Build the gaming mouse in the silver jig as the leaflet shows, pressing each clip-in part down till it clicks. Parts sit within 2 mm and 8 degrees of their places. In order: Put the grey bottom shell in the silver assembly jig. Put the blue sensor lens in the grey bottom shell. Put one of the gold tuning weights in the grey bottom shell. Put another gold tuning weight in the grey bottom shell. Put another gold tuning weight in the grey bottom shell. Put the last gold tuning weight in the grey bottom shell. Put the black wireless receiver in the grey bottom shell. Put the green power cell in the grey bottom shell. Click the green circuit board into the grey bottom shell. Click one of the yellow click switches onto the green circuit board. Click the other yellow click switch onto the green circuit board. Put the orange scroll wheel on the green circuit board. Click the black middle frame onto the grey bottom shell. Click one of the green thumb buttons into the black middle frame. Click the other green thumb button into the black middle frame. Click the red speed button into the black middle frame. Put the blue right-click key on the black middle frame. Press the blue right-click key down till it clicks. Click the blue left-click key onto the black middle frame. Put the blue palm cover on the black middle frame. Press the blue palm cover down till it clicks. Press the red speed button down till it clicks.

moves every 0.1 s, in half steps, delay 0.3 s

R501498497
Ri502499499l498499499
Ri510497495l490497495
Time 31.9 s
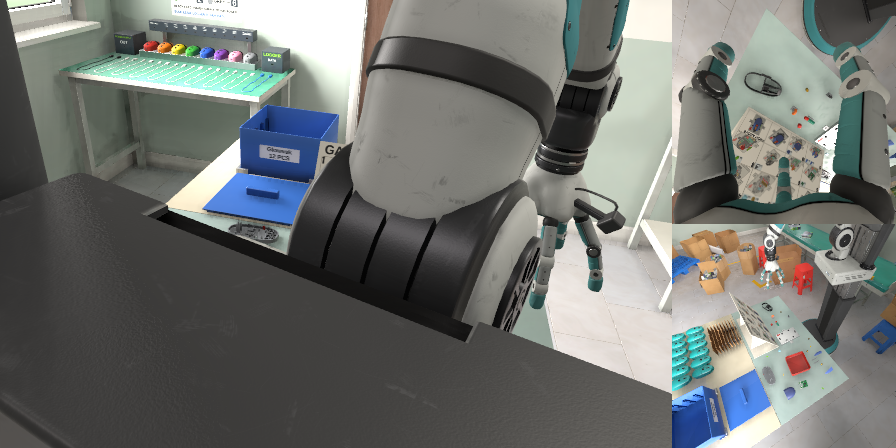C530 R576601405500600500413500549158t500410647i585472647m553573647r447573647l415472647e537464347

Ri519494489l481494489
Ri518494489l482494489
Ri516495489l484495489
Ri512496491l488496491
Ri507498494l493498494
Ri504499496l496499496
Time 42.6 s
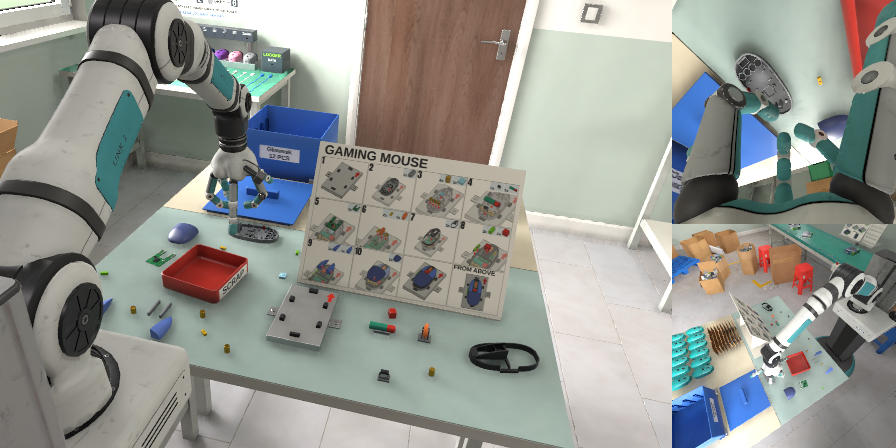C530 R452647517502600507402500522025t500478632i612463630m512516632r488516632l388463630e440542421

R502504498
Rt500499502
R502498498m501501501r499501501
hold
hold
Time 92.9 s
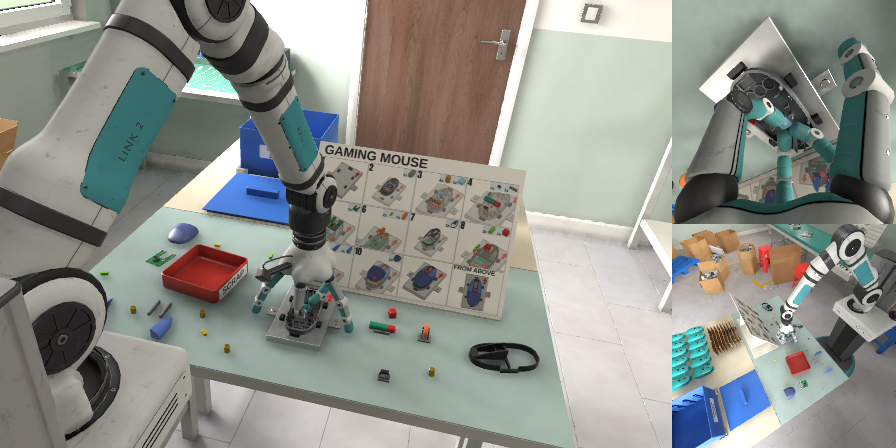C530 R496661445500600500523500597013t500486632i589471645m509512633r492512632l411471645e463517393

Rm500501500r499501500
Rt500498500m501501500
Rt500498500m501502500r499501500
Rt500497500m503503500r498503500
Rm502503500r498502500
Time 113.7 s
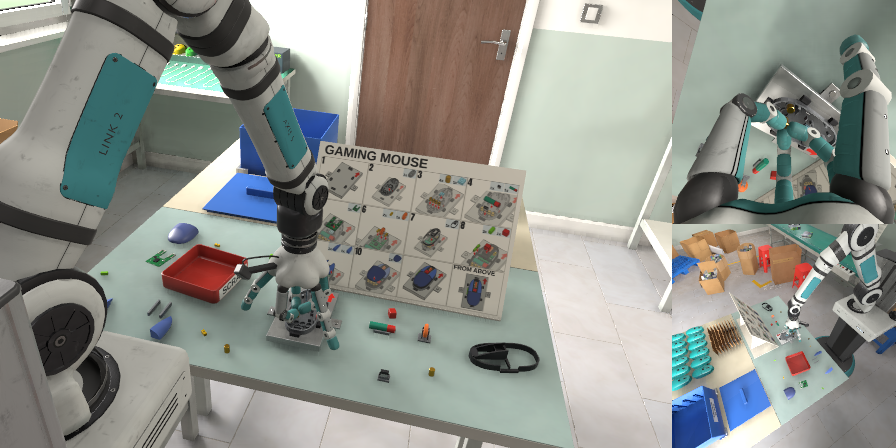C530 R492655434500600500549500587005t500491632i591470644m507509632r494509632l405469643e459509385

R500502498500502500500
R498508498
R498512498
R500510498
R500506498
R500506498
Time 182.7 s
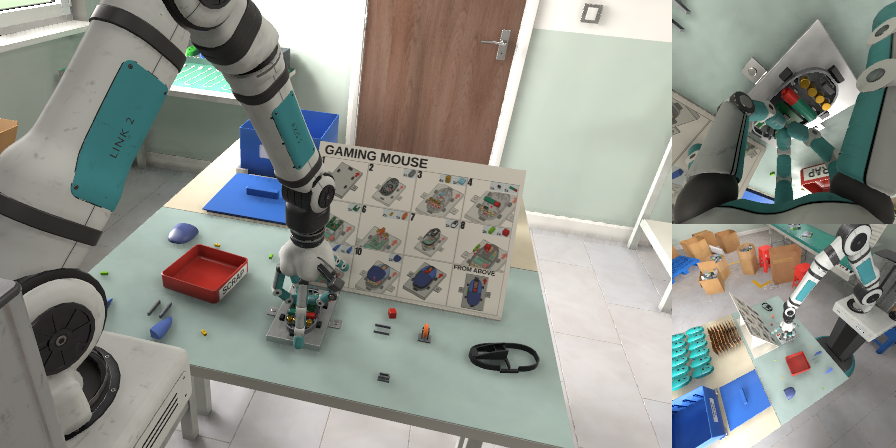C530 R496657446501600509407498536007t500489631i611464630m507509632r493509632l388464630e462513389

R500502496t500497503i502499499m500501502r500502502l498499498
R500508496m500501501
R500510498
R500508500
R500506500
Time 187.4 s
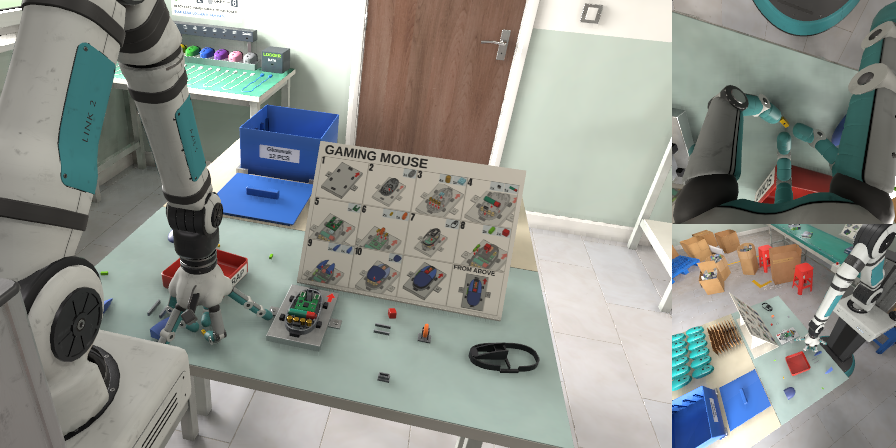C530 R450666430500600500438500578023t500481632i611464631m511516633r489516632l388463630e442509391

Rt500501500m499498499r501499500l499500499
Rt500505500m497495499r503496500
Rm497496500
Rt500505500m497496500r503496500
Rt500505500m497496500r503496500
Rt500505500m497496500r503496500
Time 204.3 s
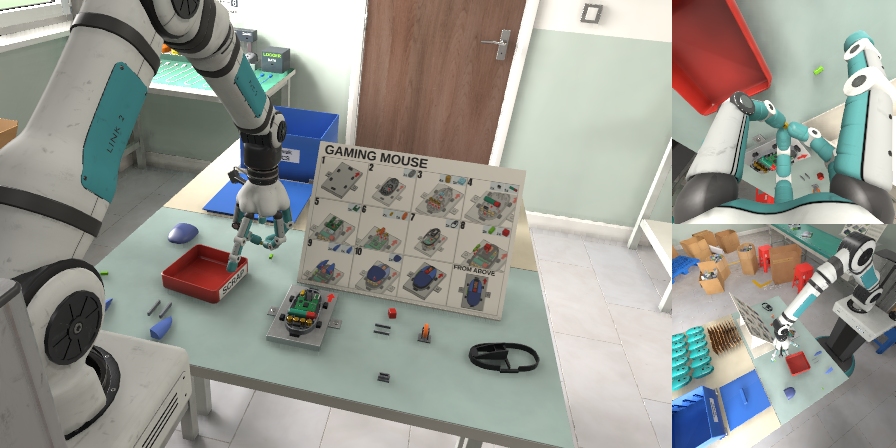C530 R475646474500600501600500498008t500489632i594470643m507510632r492510633l401468641e451517400

R550498455500418500500
R552500455500418500500
R554504455500420500500
R554512451500420500500
R554522453500424498500i499500501
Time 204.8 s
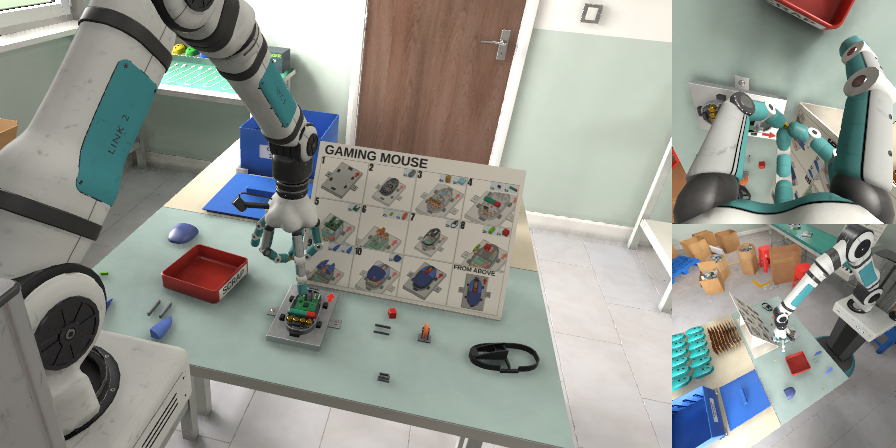C530 R489646462500600501572500570008t500489632i591471644m507510633r492510633l405469643e457515394

R537534466500446498500
R516540482498470500500
R505526493500486500500
hold
R500498498500500498500
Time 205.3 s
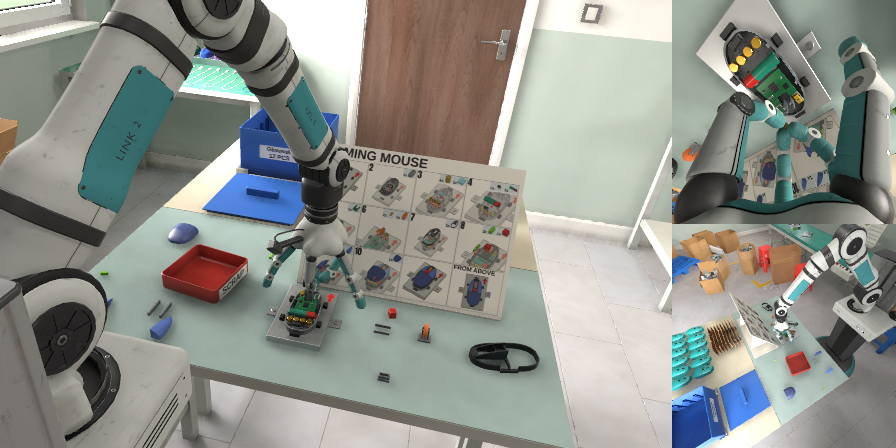C530 R501654452499600500522500597008t500489632i590471645m507510633r492510633l405469643e464517393

hold
hold
hold
hold
hold
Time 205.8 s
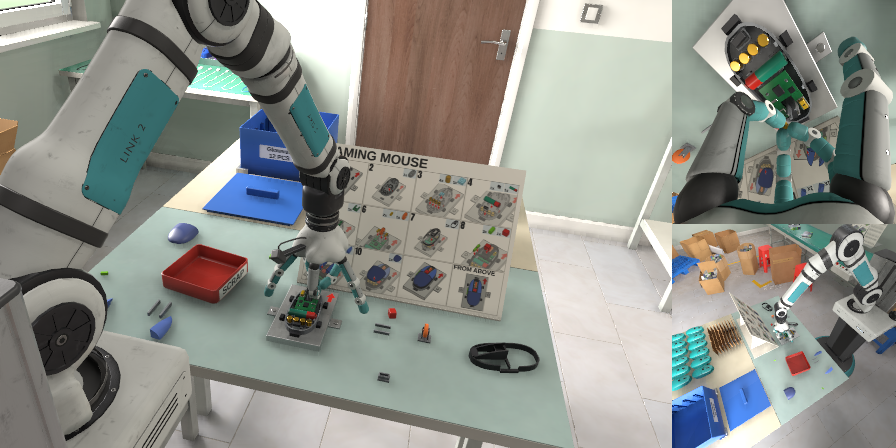C530 R501655452500600500521500598008t500489632i590471645m507510633r492510633l405469643e464517394

hold
R498498498
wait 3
R502506500
R502512500500498500500
R502514500
R502510498
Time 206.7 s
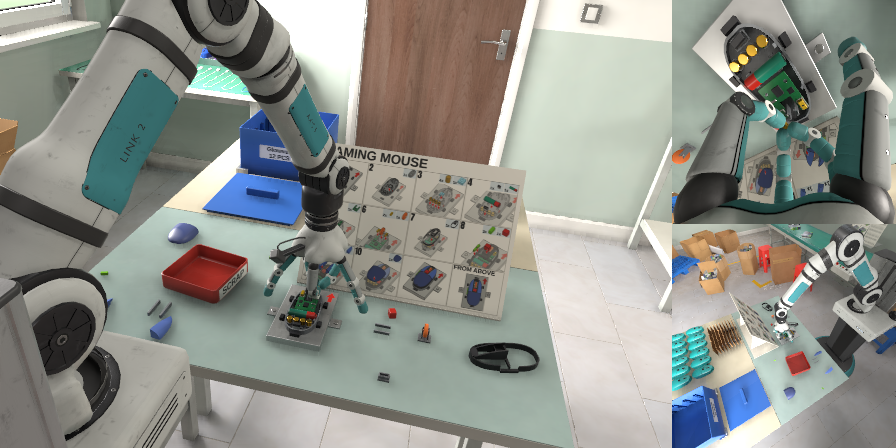C530 R501656452500600500521500598008t500489632i590471645m507510633r492510633l405469643e464518394

R500508496
R498506496
R498504496
R498502496
R498502496
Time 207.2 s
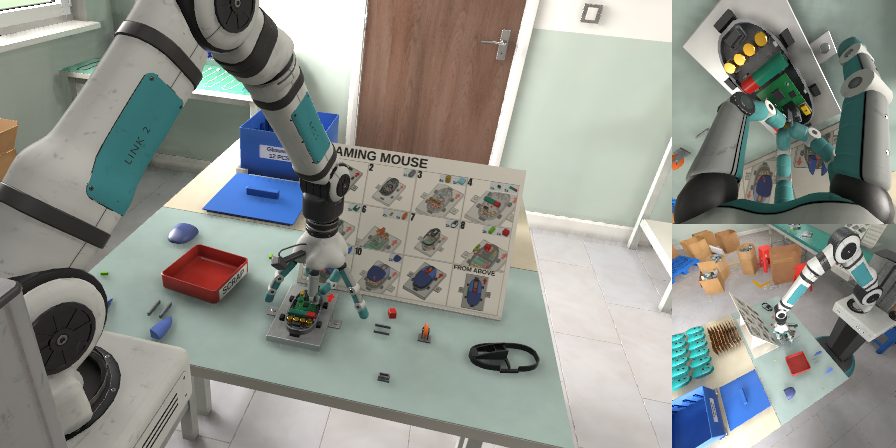C530 R501659452500600500520500598008t500489632i590471645m507510633r492510633l405469643e465519395

R498500496
R496500498r510491490
R496500500
R498500500
hold
R500500500
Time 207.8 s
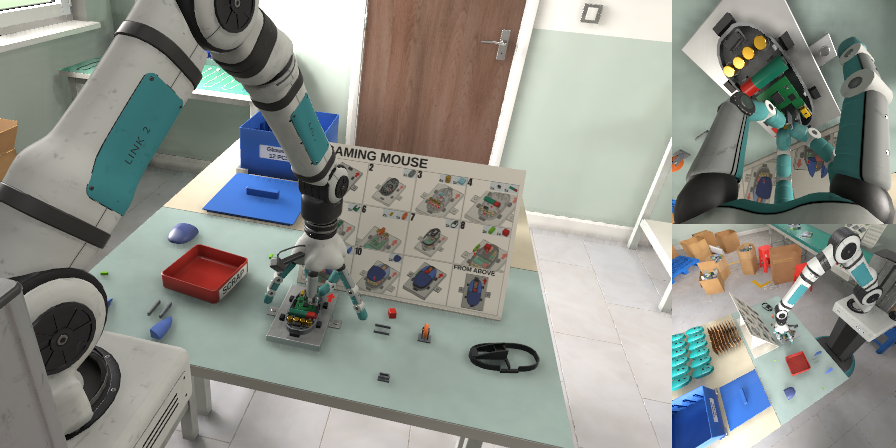C530 R501659452500600500520500598008t500489632i590471645m507510633r492510633l405469643e465519396

hold
R500502500
hold
R498500500
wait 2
Rt500506496m496495496r506495495
Rt500500501m500499500r500499500
Rt500499500m500501500r500501500
Rm501501500r499501500
R500500498t500499500m501502500r499502500
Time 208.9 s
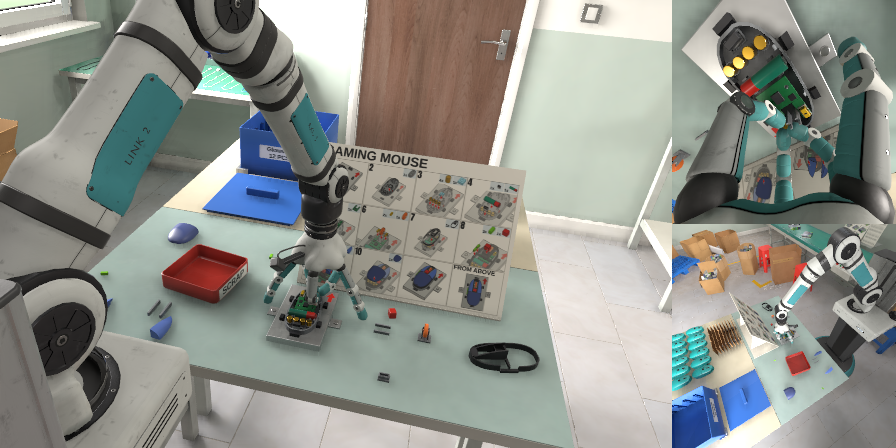C530 R501659452500600500520500598008t500489632i590471645m507510633r492510633l405469643e465519396

Rt500498500
Rt500495500m503504500r497505500
Rt500494500m503505500
Rt500496500m502504500
Rt500499500i510497494m501501500r500501500l492497495
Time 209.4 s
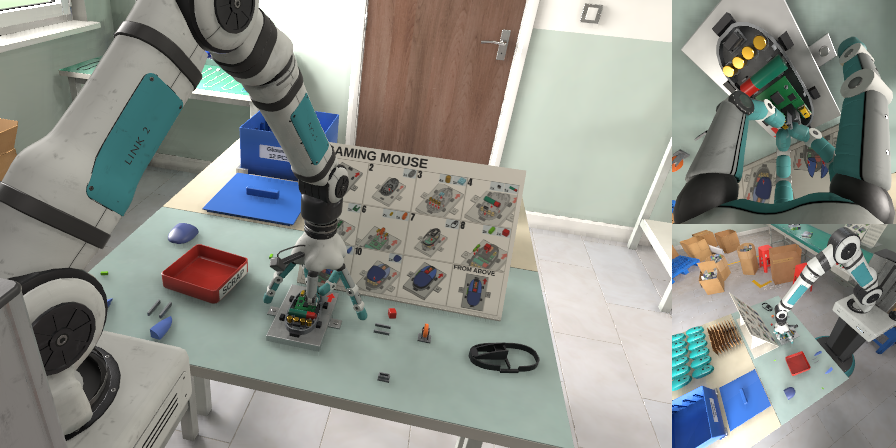C530 R501659452500600500520500598011t500487632i590471645m508511632r491511632l405469643e465519396

Ri515495491l490497493
Ri518494488
Ri514496490l490497492
Ri509497493
Ri505498495l491497492
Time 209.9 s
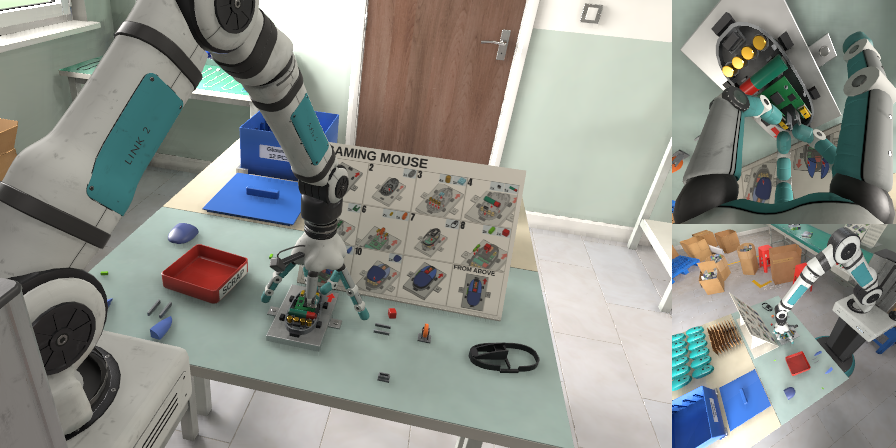C530 R501659452500600500520500598020t500482632i600467639m510515632r489515632l398467638e465519396

R500494498i503499497l494498494
R502486500l496499496
R505484508
R508490523
R506498526
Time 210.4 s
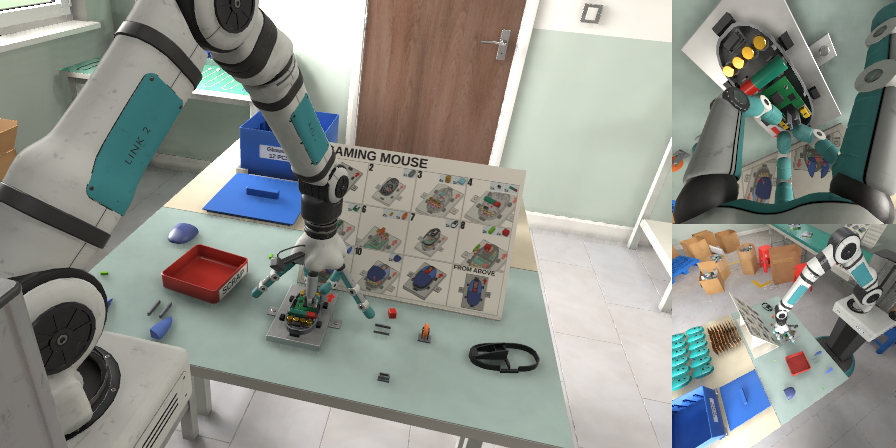C530 R501659452500600500520500598020t500482632i612464630m510515632r489514632l391465633e465519395

R501502514
R498504502
R498504498
R500504498
R500504498
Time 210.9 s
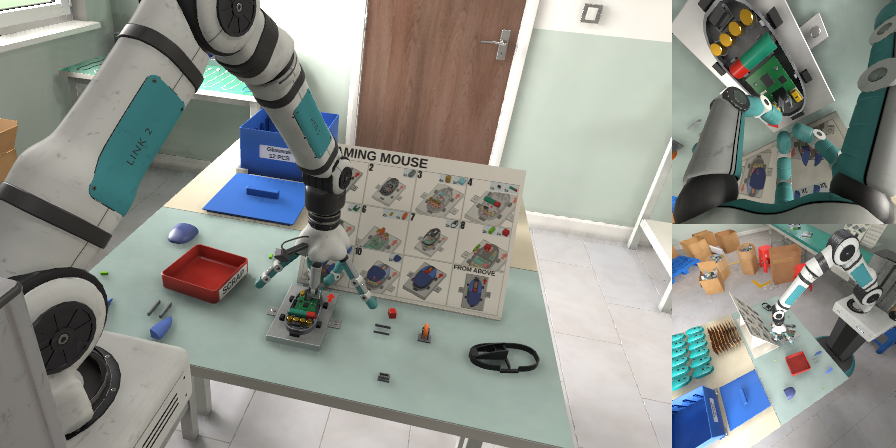C530 R502658457500600500520500598020t500482632i612463629m510515632r489514632l391465633e465521397

hold
R500502498t500500501
hold
Rt500499502
hold
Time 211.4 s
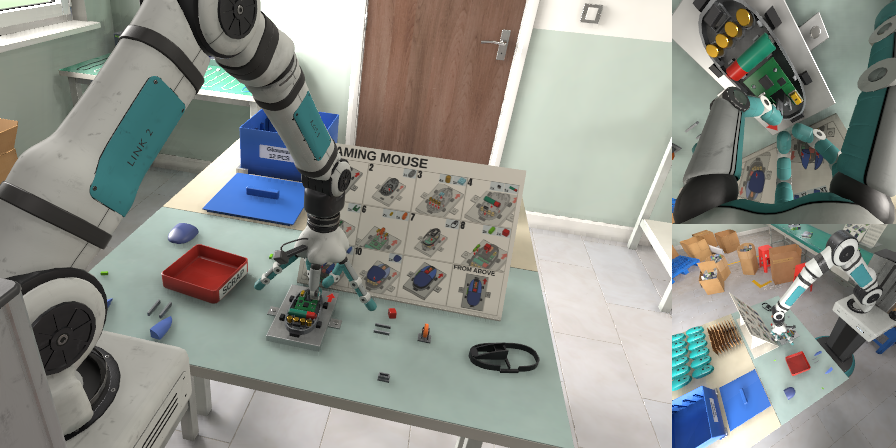C530 R502658457500600500520500598019t500483631i612463629m510515632r489514632l391465633e465521397

R500498498
R500494498t500499502
R502486498t500499502
R504474498
R502468498t500500499
R500466498
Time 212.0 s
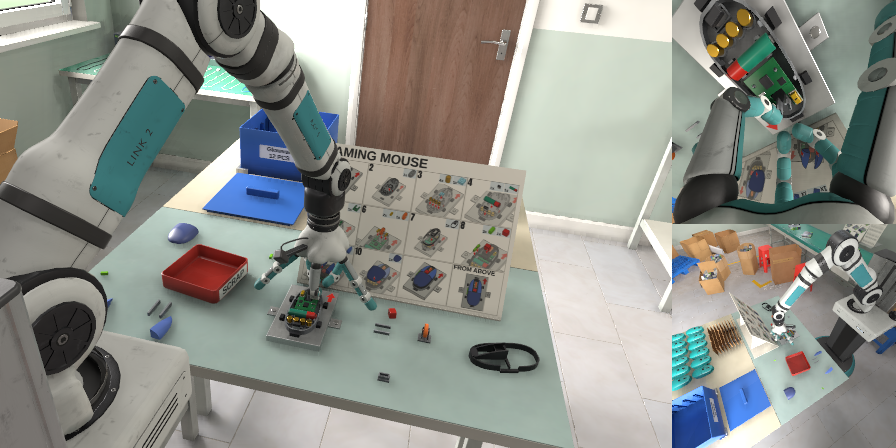C530 R502658457500600500520500598020t500482633i612463629m510515632r489514632l391465633e465520397

R500474498
R500488498
hold
hold
hold
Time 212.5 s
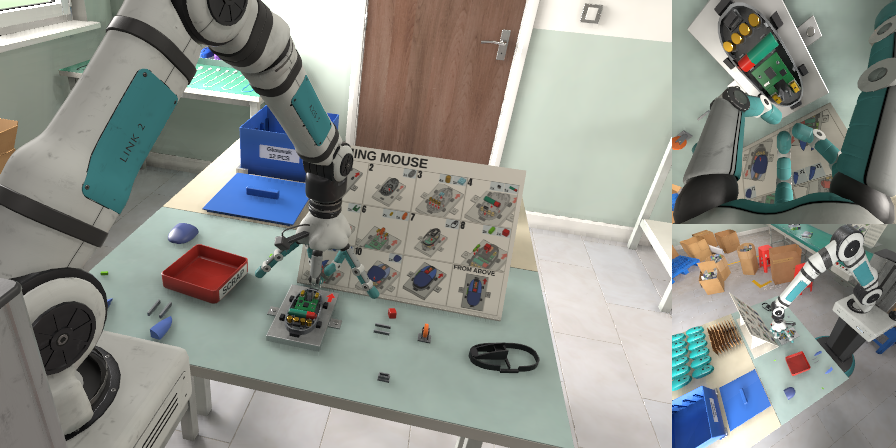C530 R502651457500600500520500598020t500482633i612463629m510515632r489514632l391465633e463517394

hold
R516490482500516500500t500496500m502503500r498503500
R531482465500534500500t500493500m504506500r496506500
R538484456500556500500t500493500
R540494456500574500500
R539498460500582500500
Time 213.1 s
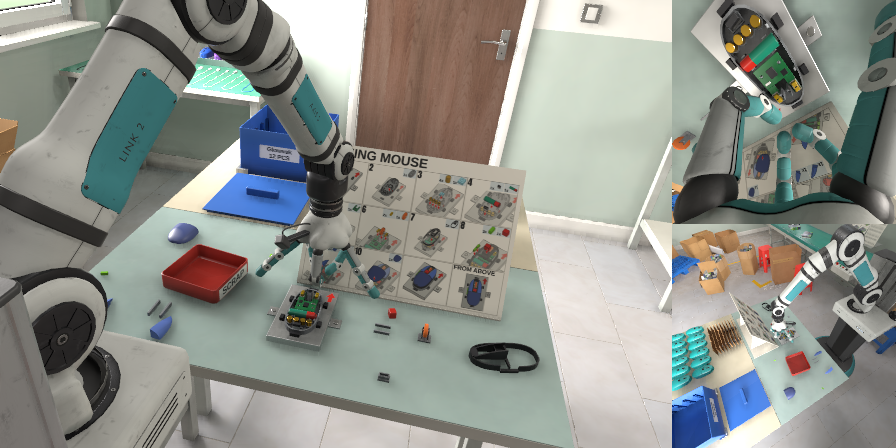C530 R505649454500600500528500596023t500480633i612463629m511516632r489515632l391465633e464516391

R537498463500582500500
R535498467500582500500
R535498469500582500500
R536498473500582500500
R536498475500582498500
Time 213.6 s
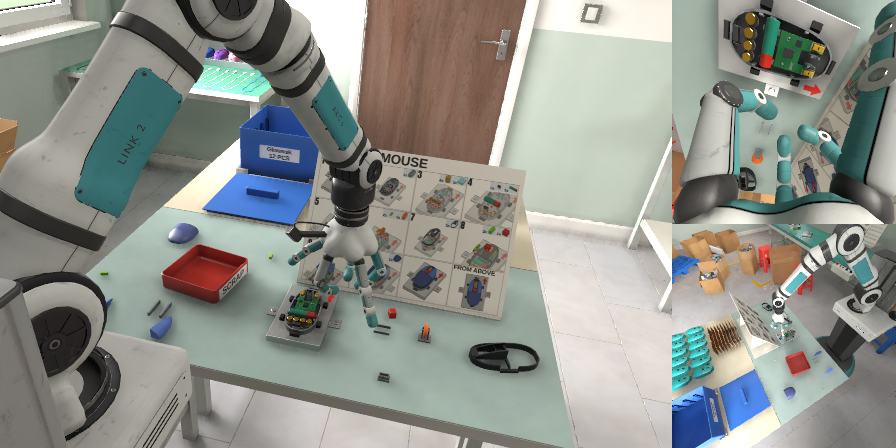C530 R515648444500600500585500553034t500475633i612463629m514521632r486520632l391465633e469515386

R536498479500582498500
R538498480500582500500
R539498482500582500500
R541500486500582500500
R543500490500584500500
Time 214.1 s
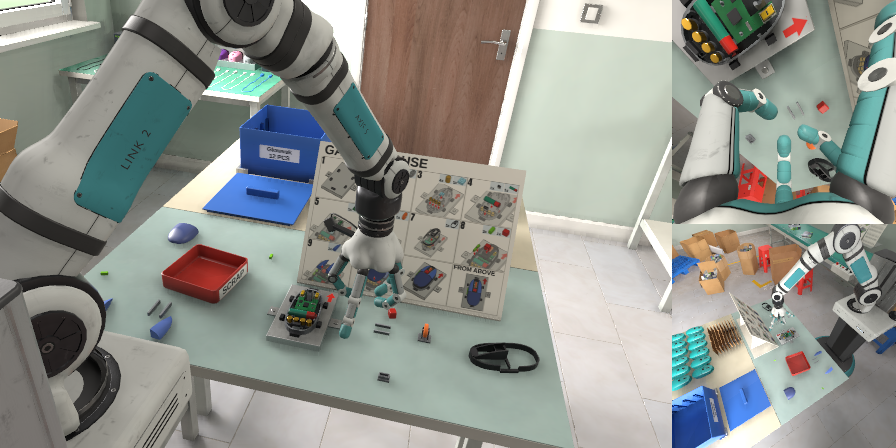C530 R526648437500600500597500476034t500475633i612463629m514521632r485520632l391465633e474516384

R543498492500584498500
R546498494500582498500
R548498496500582500500
R552504495500582500500
R556510495500578498500
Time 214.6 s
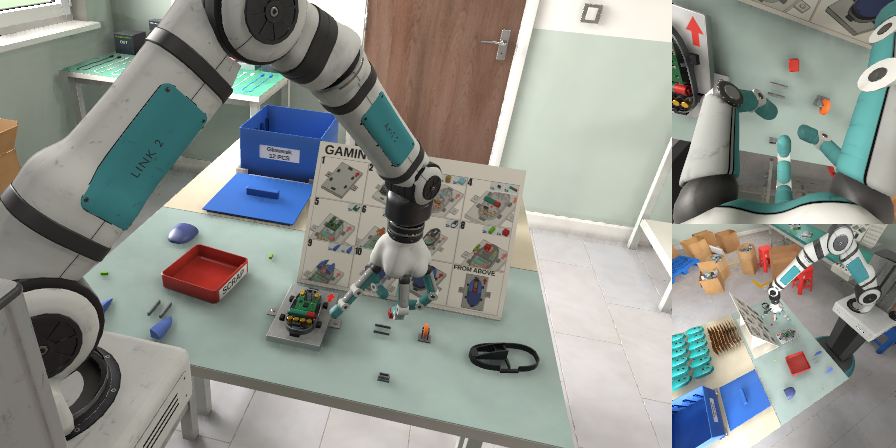C530 R538648434500600500550500413034t500475633i612463629m514521632r485520632l391465633e480520384

R544520496500560498500
R530528497500540500500
R512520499500520500500
hold
R498498498
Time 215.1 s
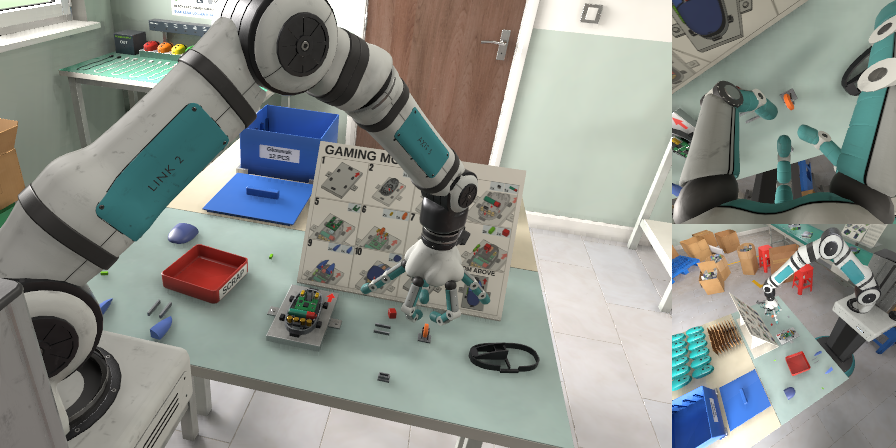C530 R551652434500600499484499401034t500475633i612463629m514521632r485520632l391465633e488528385

hold
hold
hold
hold
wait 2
R498496498
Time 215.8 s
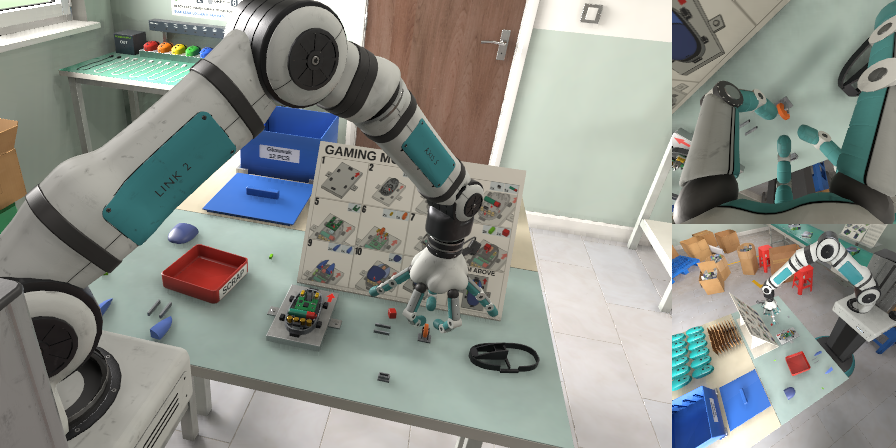C530 R553654434499600499479499402034t500475633i612463629m514521632r485520632l391465633e488529385

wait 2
R498498500
hold
R498502498
R496518496500508500500
R494534497500516500500
R494534499
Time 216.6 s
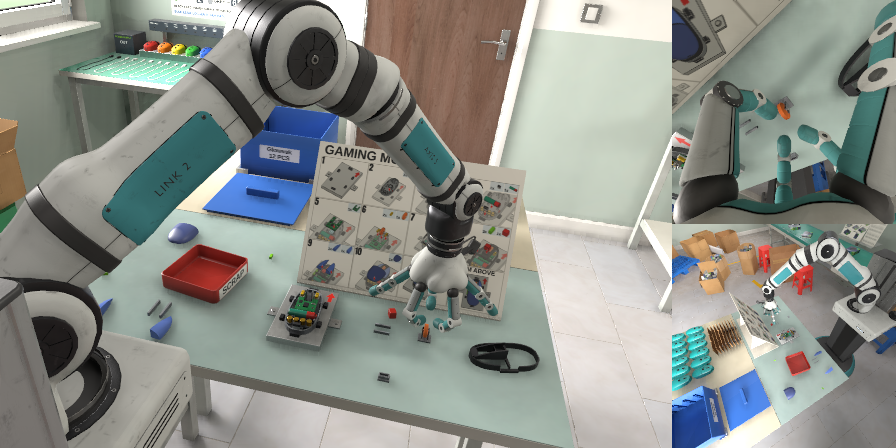C530 R553654434500600499479499402034t500475633i612463629m514521632r485520632l391465633e488529385

R496526498502504498500
R498512498
R498502498500500500500
hold
hold
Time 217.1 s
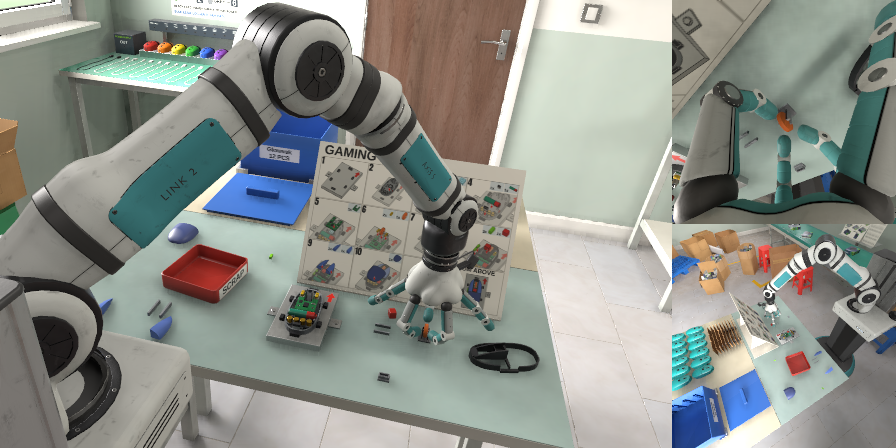C530 R552662434500600500471500404034t500475633i612463629m514521632r485520632l391465633e490532387

Rt500504500m499497500r502498500
Rt500505500m498496500r502496500
Rt500505500r502496500
Rt500505500m497496500r502496500
Rt500504500m497496500r503496500
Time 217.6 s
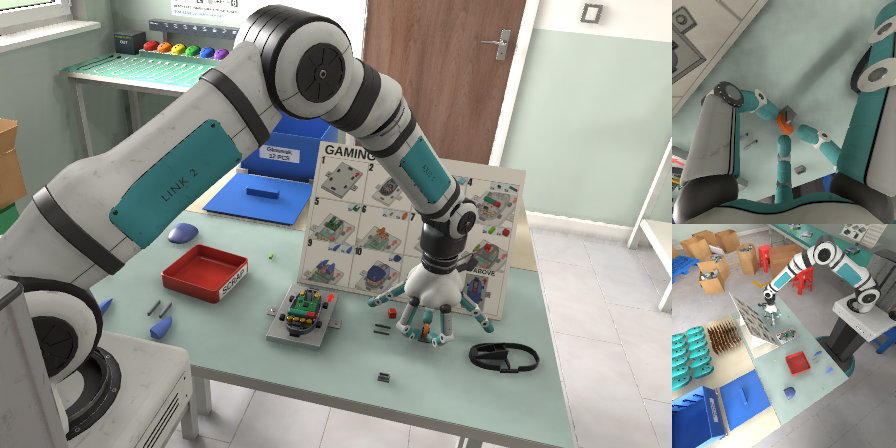C530 R552662434500600500472500404030t500478633i612463629m514519632r487519632l391465633e490532387

Rt500504500
Rt500505500m497496500r503496500
Rt500499500m500501500r503496500
Rm500500499r503496500
Rt500502499m499499499r500500499
